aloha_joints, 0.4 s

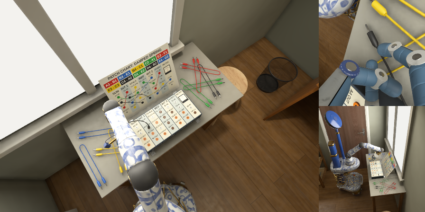R joints 17 43 11 73 -4 104 7, 454 -66 50, -64 14 -76, 74 -16 -65, 26, tips 0 28 102, 15 9 147, -15 9 147. Torso joints 329. Base. Camera 264 -94 995, 30 -22 -93, -58 -82 1
[0.301, 0.755, 0.199, 1.280, -0.062, 1.824, 0.115, 0.18, 0.000, 0.028, 0.102, 0.015, 0.009, 0.147, -0.015, 0.009, 0.147, 0.329, 0.000, 0.000, 0.000]

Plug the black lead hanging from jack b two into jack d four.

[0.305, 0.743, 0.198, 1.319, -0.061, 1.788, 0.114, 0.18, 0.000, 0.028, 0.102, 0.015, 0.009, 0.147, -0.015, 0.009, 0.146, 0.329, 0.000, 0.000, 0.000]
